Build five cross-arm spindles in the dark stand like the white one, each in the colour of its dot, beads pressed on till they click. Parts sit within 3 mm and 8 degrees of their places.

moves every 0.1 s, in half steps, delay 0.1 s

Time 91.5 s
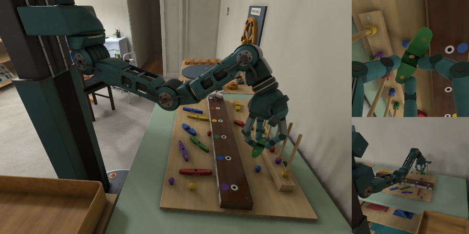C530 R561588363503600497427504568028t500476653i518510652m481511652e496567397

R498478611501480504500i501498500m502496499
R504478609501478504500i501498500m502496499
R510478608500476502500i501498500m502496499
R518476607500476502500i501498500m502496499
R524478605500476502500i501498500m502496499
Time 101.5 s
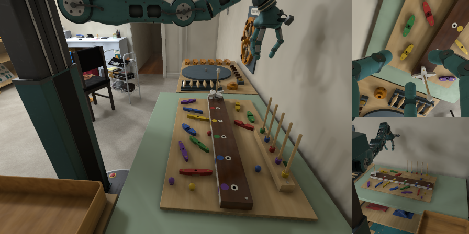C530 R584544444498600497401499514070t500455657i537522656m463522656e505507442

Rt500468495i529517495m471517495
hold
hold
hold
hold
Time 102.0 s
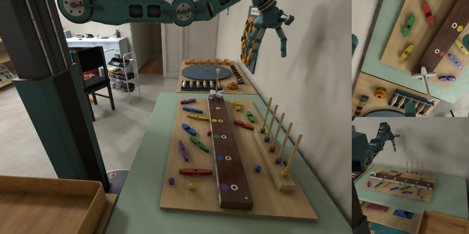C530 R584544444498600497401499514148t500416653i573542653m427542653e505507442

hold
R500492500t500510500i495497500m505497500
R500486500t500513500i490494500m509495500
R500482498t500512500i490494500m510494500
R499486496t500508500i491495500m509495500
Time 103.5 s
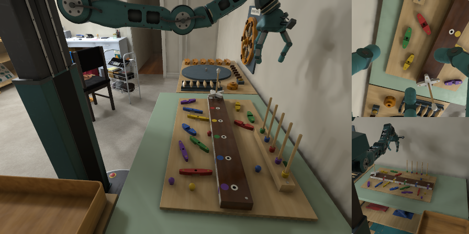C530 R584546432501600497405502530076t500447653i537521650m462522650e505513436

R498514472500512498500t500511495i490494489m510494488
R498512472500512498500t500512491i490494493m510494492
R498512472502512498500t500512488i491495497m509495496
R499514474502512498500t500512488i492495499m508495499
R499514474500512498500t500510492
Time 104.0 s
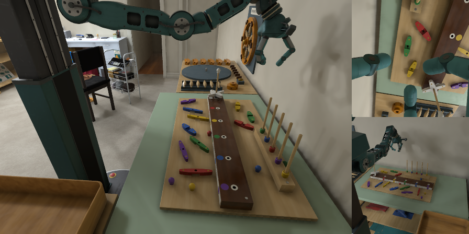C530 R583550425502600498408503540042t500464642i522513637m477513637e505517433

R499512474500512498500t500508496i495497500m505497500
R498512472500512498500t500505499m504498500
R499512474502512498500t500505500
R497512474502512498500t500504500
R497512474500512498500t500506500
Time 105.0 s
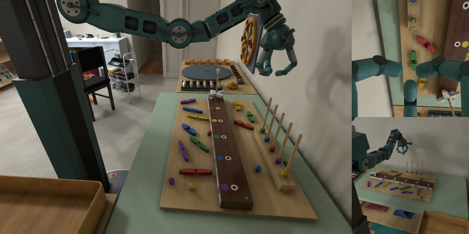C530 R583556411506600498420506559019t500480636i515509636m485509636e503522427

R499512474502512498500t500501500
R498514472502512498500
R498514472500512498500
R498514472500512500500
R499514474500512500500
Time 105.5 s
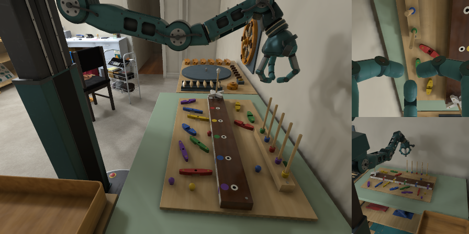C530 R582560404507600498427507568019t500482636i516509637m484509637e503524424

R498512472500512498500
R498514472501512496500
R498514470502512498500
R498514470500512498500
R498512470500512498500
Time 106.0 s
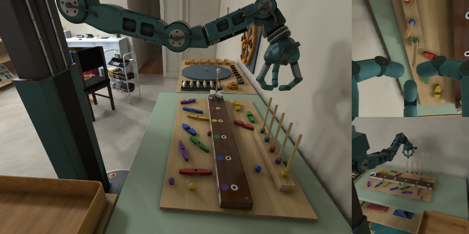C530 R582563396508600498435507575019t500482636i516509637m484509637e502524420

R498514472500510498500
R499512474502510498500
R497512476502508500500
R497510478500508500500
R498508482500506498500
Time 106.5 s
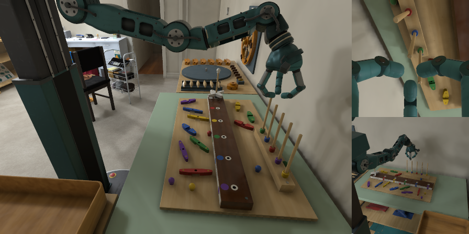C530 R581567389509600498441508581019t500482636i516509637m484509637e502523417

R500510488500504498500
R501514494500502500500
R502514498
R500510500
R500506500
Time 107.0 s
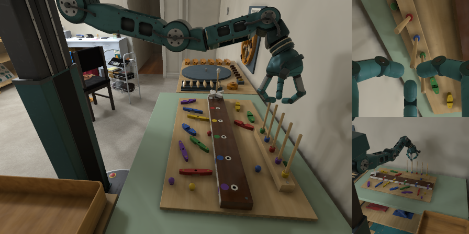C530 R582570387510599497444508582019t500482636i516509637m484509637e502523416

hold
R500500500
hold
R498504500
R498518500
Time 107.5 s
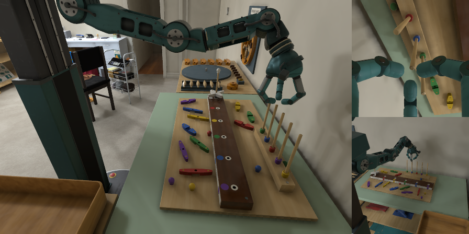C530 R581570387510599497444508582019t500482636i516509637m484509637e502523416

R498534500
R500538500
R500530500
R500518500
R500512500
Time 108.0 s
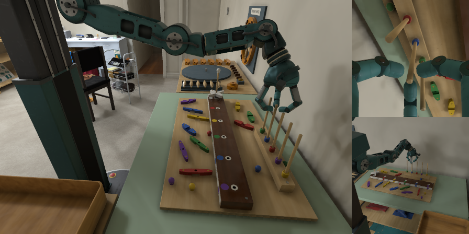C530 R581578387510599497444508582019t500482636i516509637m484509637e501526416

R500506500
hold
hold
Rt500503500i497498500m502499500
Rt500505500i495497500m504497500
hold
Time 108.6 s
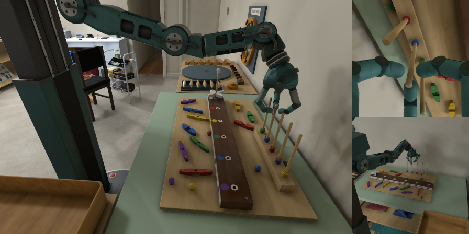C530 R581579387510599497444508582017t500483636i515508637m485509637e501526416

Rt500504500i495497500m505497500
Rt500504500i495497500m505497500
Rt500504500i495497500
Rt500499500i499499499m501500499
Rt500504496i494496494m506496494
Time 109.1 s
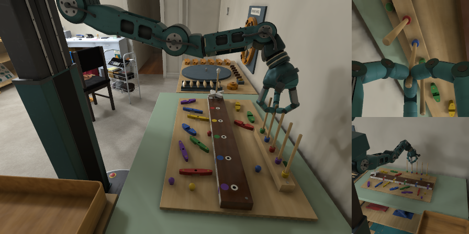C530 R581579387510599497444508582005t500489637i509505638m490506637e501526416

Rt500508493i488493489m512493489
hold
Ri489494491m511494492
R500492500
R500484500
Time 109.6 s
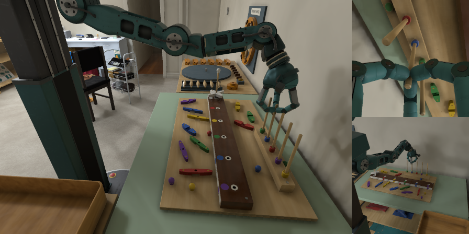C530 R581579387510599497444508582003t500489635i508505636m491505636e501526416

R502474500
R500468500
R500464500
R500468500t500508495i488493490m512493491
R500480500
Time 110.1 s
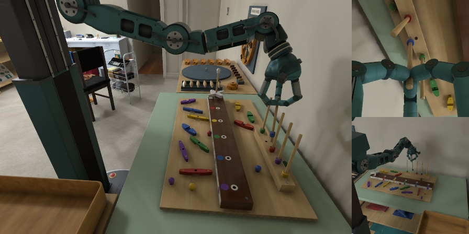C530 R581572387510599497444508582003t500490635i508505636m491505636e501525416

Rt500508495m512493490
hold
R500500500t500508494i487493489m513492489
R495500497
R474498485t500509494i486492488
R449500472500502502500m514492488
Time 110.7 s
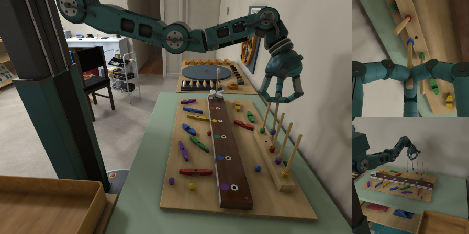C530 R580570386510599497444508582003t500490635i508505636m491505636e501525416

R424500459503502505500t500510493i485491487m515491487
R408498452506502507500
R401498447506502507500i485491486
R401498447506502507500
R405498448506504507500
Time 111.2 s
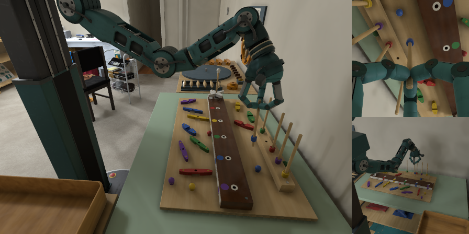C530 R559569375506600500445504584003t500490635i508504636m491505636e492542409

R413500453504504507500
R433506465503504505500
R458512476
R481510490500502502500
R493506497
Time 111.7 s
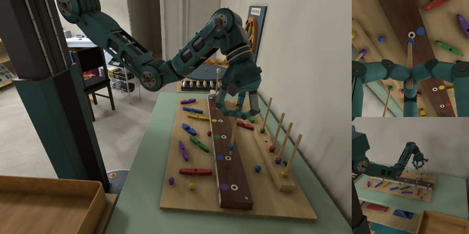C530 R542571366503600503447499585003t500490635i508504636m491505636e483551402

R500500500
hold
R500500500
R500504500
R502510502500500502500
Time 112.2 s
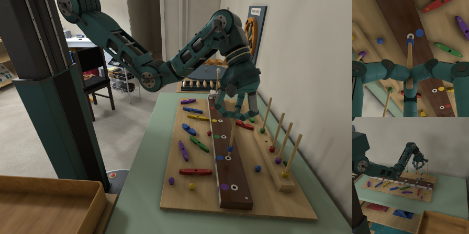C530 R541571366502600502448499585003t500490635i508504636m491505636e482552402

R502512502
R500512500
R500510500
R500510500
R500510500
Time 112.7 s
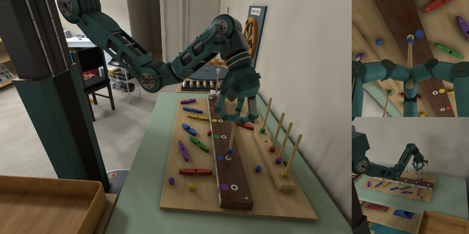C530 R542574366502600503448499585003t500490635i508504636m491505636e482553403

R498510500
R500510500
R500510500
R500510500
R500510500
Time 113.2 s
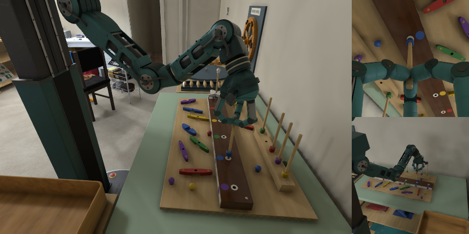C530 R542577366502600503448499585003t500490635i508504636m491505636e481554403

R500510500
R500510500
R500508500t500506496i491495493m509495493
Rt500501500i499499500m501499500
Rt500499500i501500500m499500500
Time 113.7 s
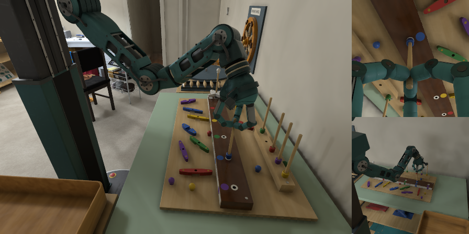C530 R542579366502600503448499585003t500490635i508504636m491505636e480555403

Rt500498500i502501500m499501500
Rt500498499i502501499m498501499
Rt500497499i502501499m498501499
Rt500493500i506504500m494503500
Rt500495501
hold
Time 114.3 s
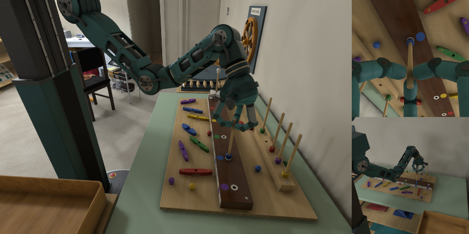C530 R542579366502600503448499585014t500483635i512507636m487508636e480555403

hold
Rt500500501
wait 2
R500474500500500498500
R505448497499502496500
R524432487498504490500
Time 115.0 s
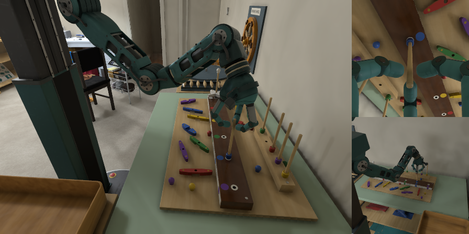C530 R542578366502600503448499585020t500482637i516509636m484509636e481555403

R546436474497504486500
R570458461496506482500
R582484452496506480500
R588504449496506478500
R588510451495506477500
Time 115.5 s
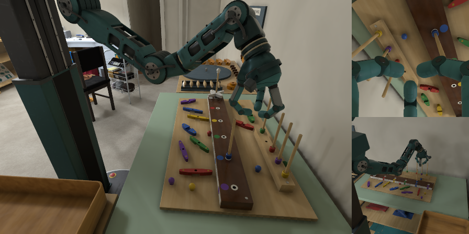C530 R555565358514599500452507587020t500482637i516509636m484509636e487543399

R584512454496506478500
R577512457496506482500
R557518468496504489500
R533524481496502493500
R515518493
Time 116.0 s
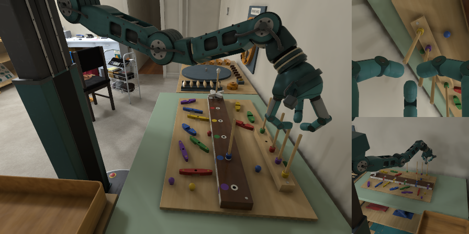C530 R575568347529596496458516589020t500482637i516509636m484509636e493526395

hold
hold
hold
hold
hold
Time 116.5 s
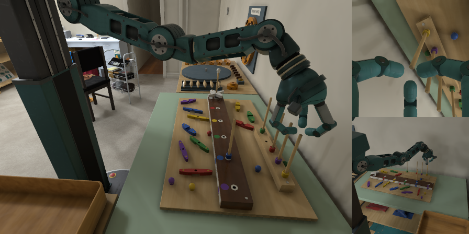C530 R577570346530595495458518589020t500482637i516509636m484509636e494524394

hold
R498502500
hold
hold
hold
R504516499
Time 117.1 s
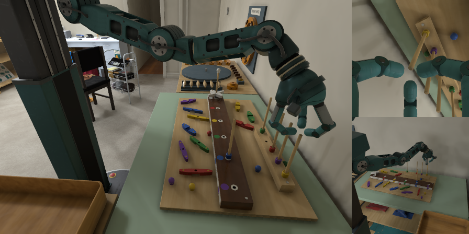C530 R577571346530595495458518589020t500482637i516509636m484509636e494525394

R506532499
R504536499
R504528499502500498500
R504520499
R502512500
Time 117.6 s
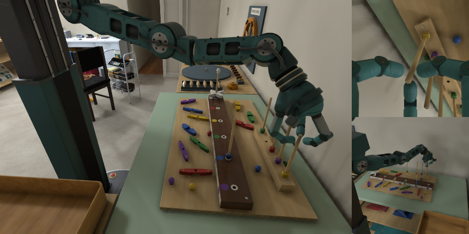C530 R578578346531595496459517589020t500482637i516509636m484509636e494523394

R500504500
R500502500
hold
Rt500503500i498499500m502499500
Rt500505500i496498500m504498500
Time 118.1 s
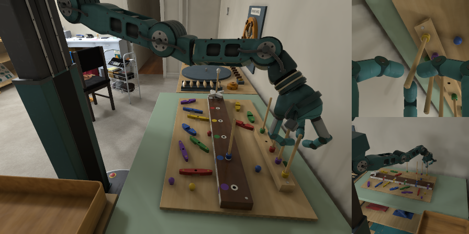C530 R578579346531595496459518589020t500482637i516509636m484509636e494522394

Rt500505500
Rt500505500i496498500m504498500
Rt500504500i496498500m504498500
Rt500504500i496498500m504498500
Rt500505500i496498500m504498500
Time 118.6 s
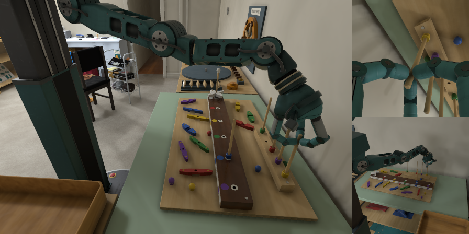C530 R578579346531595496459518589007t500489637i511506637m489506636e494522394

Rt500502498i497498498m503498498
Rt500506494i491495492m509495492
Rt500510490i485491486m515491486
Rt500512490i484491485m516491485
R500492500t500511492m515491487
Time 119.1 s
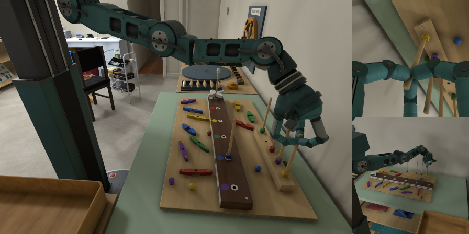C530 R578579346531595496459517589004t500491635i510506636m490506636e494522394

R500482500i484491487
R502474500
R502468500t500510492
R502464500
R500468500
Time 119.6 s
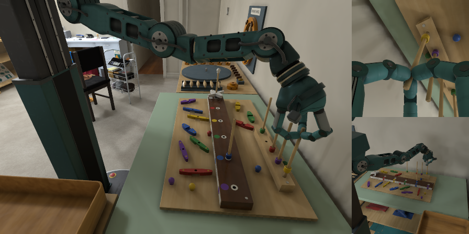C530 R578573345531595496459517589003t500491635i509505635m490506635e494522394

R500480500
Rt500506496i489494492m511494492
Ri490494492
hold
R498496500
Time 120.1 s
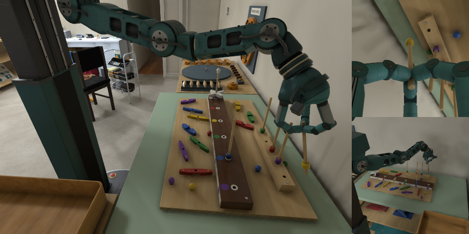C530 R578569345531595496459518589003t500491635i509505636m490505635e494522394

R498472502500502502500
R499444504
R498414511501502504500i489494491m511494491
R491404518503502505500m511494492
R488396529503502505500m512494491
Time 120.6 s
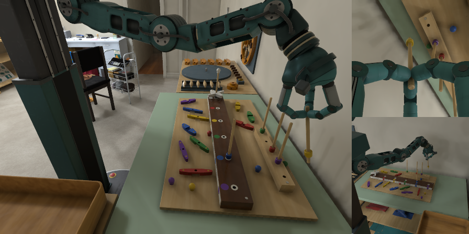C530 R578557347529596496460516590003t500491635i509505636m490506635e495518394

R482402542504500507500i490494491m511494491
R479410557504498507500i489494491m512494491
R474422571504498507500t500508495i487493489m513493489
R466442583504496509500t500509494i486492488m515492488
R464456591504494511500t500509493i485492487m515491487
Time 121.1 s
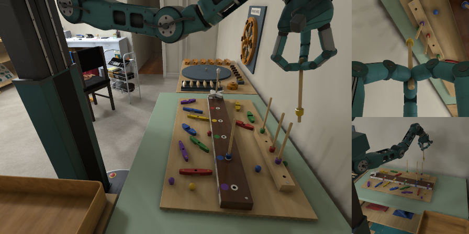C530 R572533361524597499459512590003t500492635i509505636m490506635e498513398

R461472598504492511500
R460484600502492510500
R460496602502492508500
R460504602501490504500
R458514603499490496500
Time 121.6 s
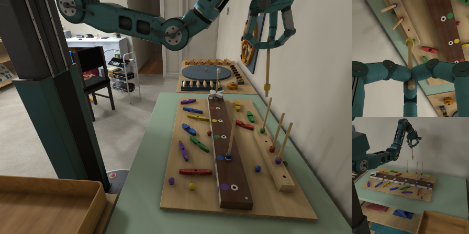C530 R562528386518598502452507587003t500492635i509505636m490505635e501521410

R458526601495490487500
R459540596497490484500
R462552592497488486500
R468566580499490496500
R473580569501492506500
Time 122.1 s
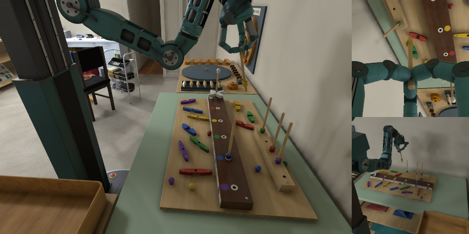C530 R551537411529596501445516582003t500492635i509505636m490505635e496541425

R480592553501494516500t500508495i487493489m514492489
R486598542503496522500t500505497i489495491m511494491
R491598526502500528500i489495491
R495594517502500530500i489495491
R500578508501500526500i489495491
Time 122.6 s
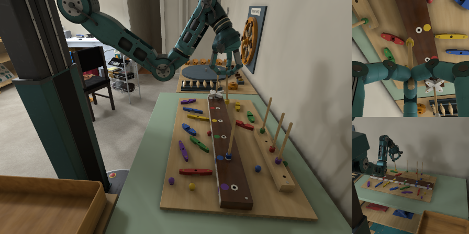C530 R547561422511599503441504580003t500491635i509505636m491505635e487554434

R500560502502502518500
R500532500t500506496i488494490m512494490
R500510500500500502500t500505497i489495491m511494491
Ri489495491
R500498500i489495491
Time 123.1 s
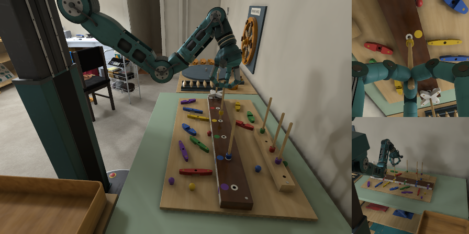C530 R546571423500600504441497581003t500491635i509505636m491505635e486556434

hold
hold
hold
R502498500
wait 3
R500502500
R500506500498500500500
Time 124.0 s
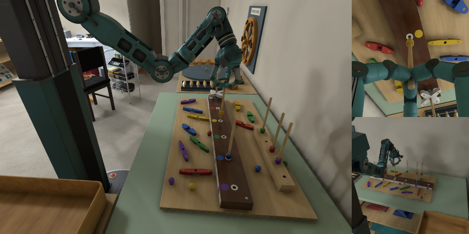C530 R547571423500600504441497581003t500491635i509505636m491505635e486556434

R500512500
R500512502
R500512500
R500510500
R498510500
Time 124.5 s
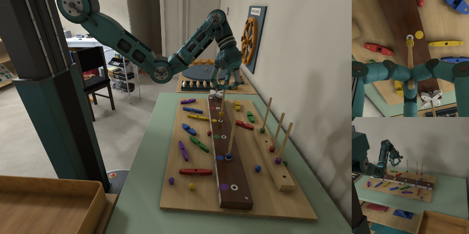C530 R547573423500600503441498581003t500491635i509505636m491505635e485557434

R500510500i489495491
R500510500i489495491
R500510500i489495491
R500510500i489495491
R500510500i489495491
